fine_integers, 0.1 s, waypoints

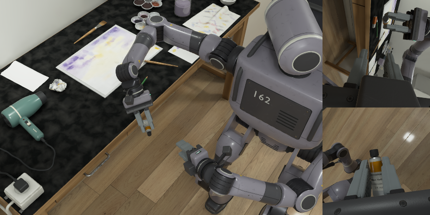R 379 -340 888, 20 58 -79, 74 -61 -26, 22. L 399 -175 922, -33 -87 -37, -8 -37 93, 31. Camera 1008 199 1945, -52 -40 -75, -61 79 1
37912,-34032,88776,-23821,-10014,-5993,2221,39900,-17484,92214,19386,-3049,-2725,3113

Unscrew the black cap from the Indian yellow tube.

36966,-27479,89514,-20267,-13830,-8756,1837,39053,-20141,91033,19435,-4144,-2211,3113
